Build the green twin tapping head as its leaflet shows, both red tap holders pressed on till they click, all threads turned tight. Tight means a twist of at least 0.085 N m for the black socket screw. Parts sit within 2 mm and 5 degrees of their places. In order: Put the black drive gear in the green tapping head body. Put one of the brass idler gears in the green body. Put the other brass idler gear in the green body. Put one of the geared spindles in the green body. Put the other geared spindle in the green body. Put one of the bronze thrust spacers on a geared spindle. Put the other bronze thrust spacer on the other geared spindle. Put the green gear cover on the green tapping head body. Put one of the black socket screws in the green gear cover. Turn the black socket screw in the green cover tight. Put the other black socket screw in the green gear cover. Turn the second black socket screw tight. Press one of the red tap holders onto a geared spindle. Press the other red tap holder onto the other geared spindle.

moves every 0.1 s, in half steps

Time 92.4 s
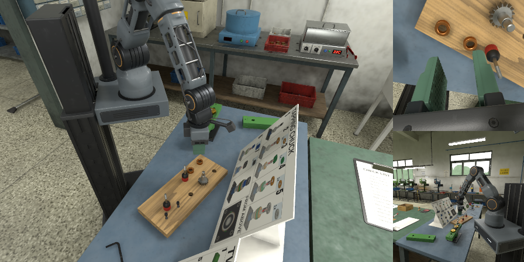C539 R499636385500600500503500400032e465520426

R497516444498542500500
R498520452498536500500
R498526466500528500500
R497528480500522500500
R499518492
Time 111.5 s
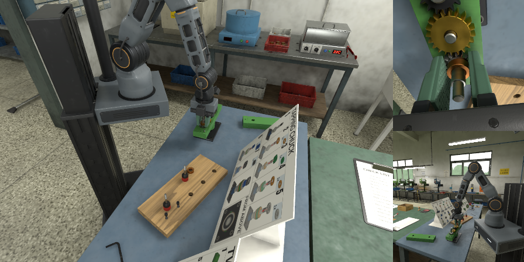C539 R505643431500600500594500466028e473516446

hold
hold
hold
R500488500
R500478500
R500476500
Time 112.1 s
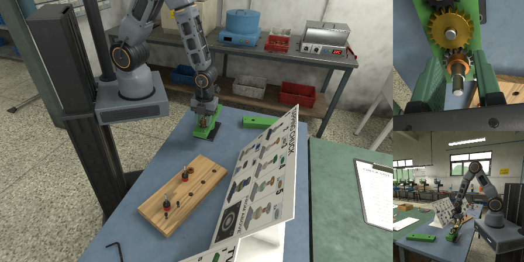C539 R505641431500600500594500466034e471515447

R500478498
R496472488500502500500
R491468475500504500508
R482478452500506500500
R476494426500512500500
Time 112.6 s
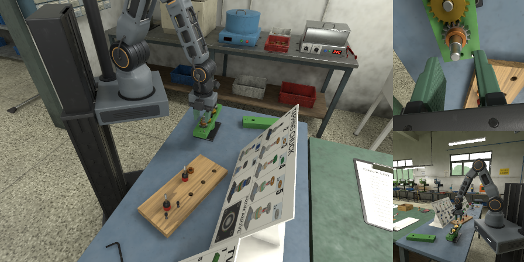C539 R503634426500600500593500463038e464512447

R473500405500518500500
R473500391500522500500
R474494380500526500500
R476492376498528500500
R478500382498524500500
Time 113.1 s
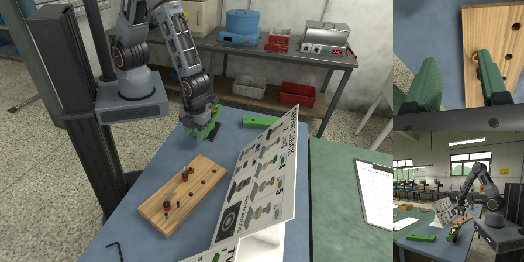C539 R495633397500600500583500445042e461515434

R482516397498520500500
R491546435498512500500
R497572474500506500500
R501578496
R500568500
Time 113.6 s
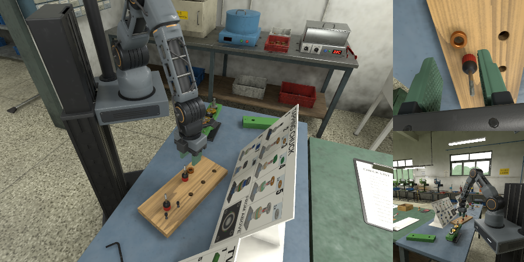C539 R493646382500600501577500436042e466525420

R500554500498500500500
R500542500
R500524502
hold
R500500500
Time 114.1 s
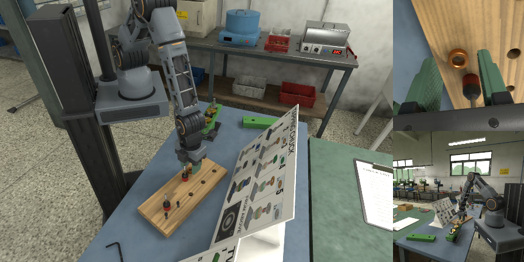C539 R493655382500600500577500436042e469530416

hold
R500502500
R500510500
R500520500
R502522500
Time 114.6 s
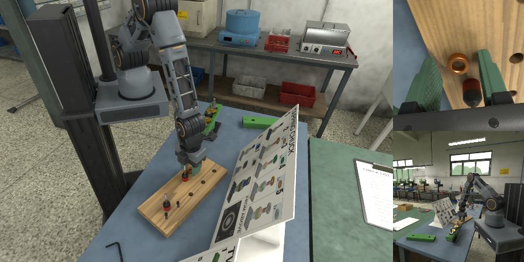C539 R493658382500600500577500436042e470532414

R500516500
R500508500
R500504500
hold
R500500500500500500460
R500498500500500500460
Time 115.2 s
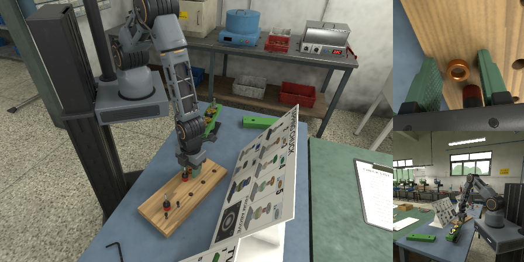C539 R493659382500600500577500436042e471534413

R500498500500500500460
hold
hold
R500500500500500500466
hold
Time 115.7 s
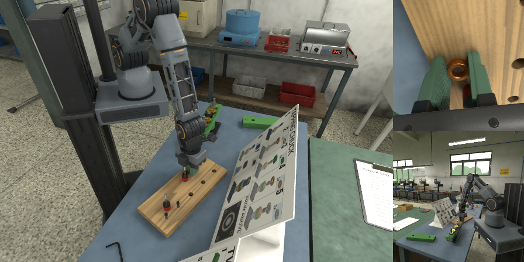C539 R493659382500600500577500436023e471534413

hold
R500498500
R500490500
R500478500
R500462500
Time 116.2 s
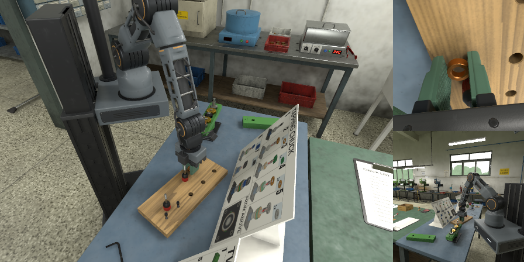C539 R493656382500600500577500436022e470532414

R500452500
R500446500
R500442502
R500444502
R500454500
